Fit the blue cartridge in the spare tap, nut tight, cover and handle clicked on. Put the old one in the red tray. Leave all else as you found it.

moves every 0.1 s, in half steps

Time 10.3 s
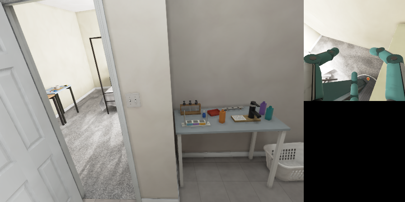C522 R688649895560557555497571429089t500447653i546526653m454526653e604648891

B499500500
B492500500
B479500500
B464500500
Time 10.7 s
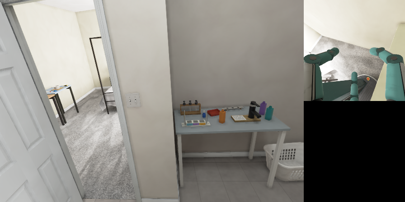C522 R688649897561557555497571430089t500447653i546526653m454526653e605648895

B452500500
B444500500
B438500500
B436500500
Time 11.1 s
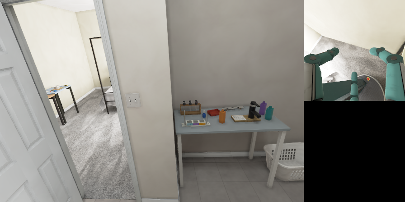C522 R696649920560558555497571429089t500447653i546526653m454526653e612648916

B439500500
B445500500
B454500500
R498502496 B465500500
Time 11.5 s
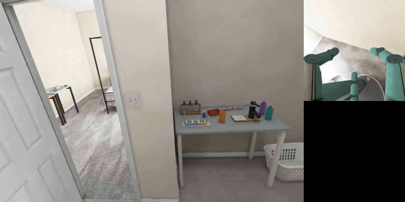C522 R703649943560558555497571429089t500447653i546526653m454526653e619648938

B478500500
B491500499
B499500495
B500500488
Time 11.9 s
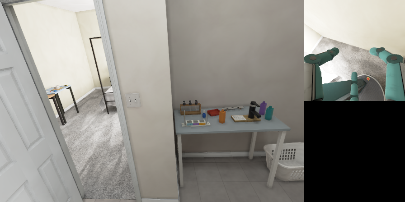C522 R704649948561558555497571429089t500447653i546526653m454526653e620648944

B497500479
B495500471
B493500464
B492500457
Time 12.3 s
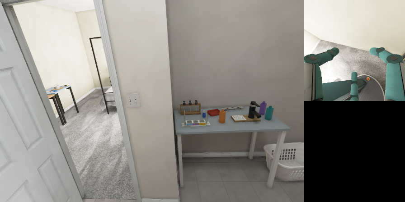C522 R703649943565557550491571430089t500447653i546526653m454526653e619648946

R498502498 B491500450
B490500443
B489501438
B488501433
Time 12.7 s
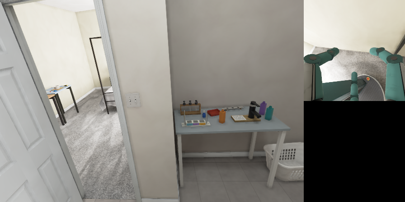C522 R700649934572557539480571432089t500447653i546526653m454526653e617648951

B487501428
B486501424
B486501420
B486501418
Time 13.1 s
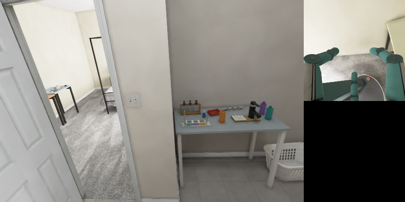C522 R693649923579557522466571438089t500447653i546526653m454526653e617648957

B485501416
R500502498 B485501414
B485501413
B485501413
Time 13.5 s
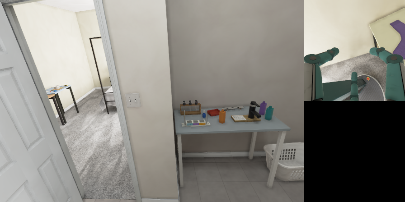C522 R683649913582557502452571449089t500447653i546526653m454526653e617648965

B484501414
B485501416
B485501417
B486501421
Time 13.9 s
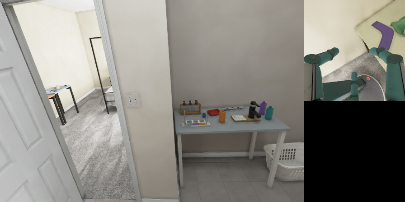C522 R671649905580557482440571462089t500447653i546526653m454526653e620648972

B487501425
B488501430
B488501435
B489501440
